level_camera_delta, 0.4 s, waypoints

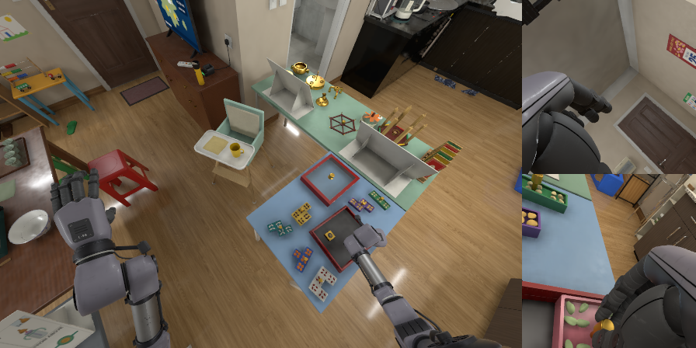R 526 909 142, 2 100 1, 100 -2 8, 7, tips 15 36 124, 21 58 126, 5 58 125, -12 43 56, -28 40 51. L -409 414 169, -51 46 73, 5 86 -51, 96, tips 15 12 123, 26 -105 124, 5 -106 125, -16 -106 122, -40 -102 103. Base. Camera 963, 0 88 48, 100 0 0

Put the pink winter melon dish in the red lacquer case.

R502504500500500500493t500504499i500498499m500498499r500499500l500499501 L500500500500500500500 B500500500
